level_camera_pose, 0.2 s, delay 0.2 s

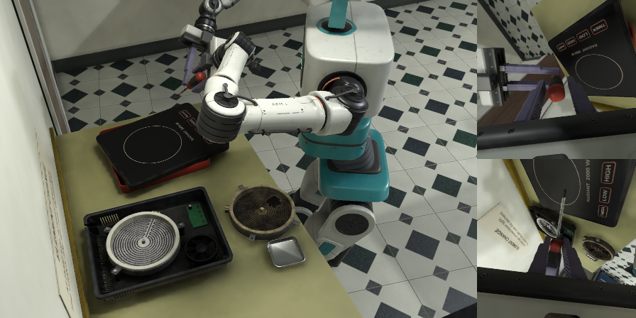R -141 798 1208, -21 55 -81, 86 50 12, 25. L -119 769 1180, -48 71 52, 0 59 -81, 47. Base. Camera 1035, 0 68 74, 100 0 0
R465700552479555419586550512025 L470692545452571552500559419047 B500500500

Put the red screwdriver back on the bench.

R465699552479555419586550512000 L477682537452571552500559419047
